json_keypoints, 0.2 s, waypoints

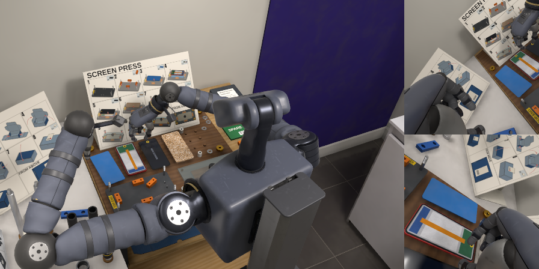R 576 39 97, 6 0 -100, 29 96 2, 13, tips 15 27 124, 16 67 125, 7 43 74, -10 41 66, -21 39 60. L 401 310 321, -1 0 -100, -97 25 0, 14, tips 15 -27 124, 15 -67 125, 6 -43 74, -10 -40 66, -21 -39 60. Base. Camera -541 633 1311, 57 -45 -68, -56 -82 7
{"right": {"points": [568.5, 39.3, 216.6, 570.9, 23.8, 96.5, 580.4, 55.0, 97.1], "thumb": [15.3, 27.1, 123.9], "index": [15.6, 66.5, 125.0], "middle": [6.7, 43.0, 74.0], "ring": [-9.8, 40.6, 65.8], "little": [-20.9, 38.6, 59.8]}, "left": {"points": [401.2, 310.3, 441.3, 384.3, 314.5, 321.4, 416.9, 305.9, 321.2], "thumb": [15.0, -26.6, 124.1], "index": [15.0, -67.3, 125.4], "middle": [5.9, -43.3, 73.7], "ring": [-10.1, -40.4, 66.0], "little": [-21.3, -38.8, 59.8]}, "base": [0.0, 0.0, 0.000]}

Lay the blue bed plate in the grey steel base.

{"right": {"points": [568.1, 39.9, 216.8, 570.6, 24.4, 96.7, 580.0, 55.4, 97.3], "thumb": [15.4, 27.7, 123.9], "index": [15.5, 66.4, 124.9], "middle": [6.7, 43.1, 74.2], "ring": [-9.9, 40.5, 65.2], "little": [-20.6, 38.6, 59.9]}, "left": {"points": [401.0, 310.7, 441.3, 384.1, 314.8, 321.3, 416.6, 306.3, 321.2], "thumb": [15.2, -26.5, 124.2], "index": [14.8, -67.0, 125.4], "middle": [5.8, -43.2, 73.2], "little": [-20.5, -38.9, 59.3]}, "base": [0.0, 0.0, 0.053]}
